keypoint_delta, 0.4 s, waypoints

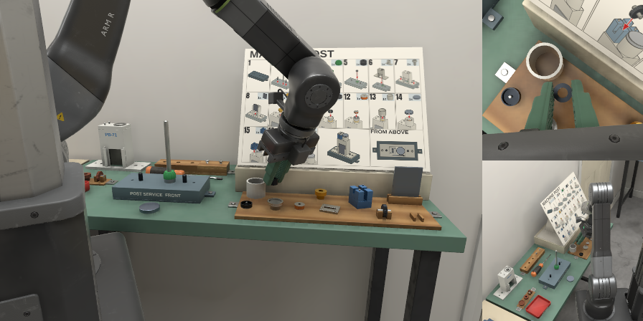R 68 244 698, -25 88 40, 84 -1 55, 18. Camera 303, 0 28 96, 100 1 0

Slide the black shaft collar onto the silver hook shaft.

R387417531493499487472499487
